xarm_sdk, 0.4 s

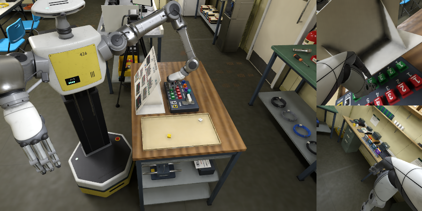R 605 -222 423, 0 0 -100, 100 0 0, 104, tips 9 -10 133, 25 112 135, 7 113 135, -11 113 131. L 234 539 70, -2 -4 -100, 45 89 -5, 5, tips 16 -34 134, 17 -64 136, 7 -49 68, -11 -46 61. Base. Camera 1033 -152 899, -59 43 -69, 57 82 3
right.set_servo_cartesian([605.5, -222.0, 423.3, -179.9, 0.1, 90.0])
right.set_gripper_position(850)
right.move_thumb(8.8, -10.0, 133.1)
right.move_index(24.9, 112.2, 134.9)
right.move_middle(6.5, 112.7, 135.3)
right.move_ring(-11.4, 113.1, 131.3)
left.set_servo_cartesian([234.4, 539.1, 70.1, -177.3, -0.2, 153.0])
left.set_gripper_position(44)
left.move_thumb(15.9, -34.5, 133.9)
left.move_index(17.1, -63.6, 135.6)
left.move_middle(7.3, -48.6, 67.7)
left.move_ring(-10.7, -46.2, 60.5)
base.move(0.0, 0.0, 0.0)

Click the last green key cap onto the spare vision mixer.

right.set_servo_cartesian([605.9, -221.6, 423.1, -179.9, 0.1, 90.0])
left.set_servo_cartesian([238.1, 537.9, 65.8, -177.5, 0.2, 154.0])
left.set_gripper_position(0)
left.move_thumb(20.0, -70.6, 117.4)
left.move_index(24.3, -27.0, 116.0)
left.move_middle(7.3, -48.1, 68.0)
left.move_ring(-10.6, -45.5, 60.9)
base.move(0.0, 0.1, 0.0)
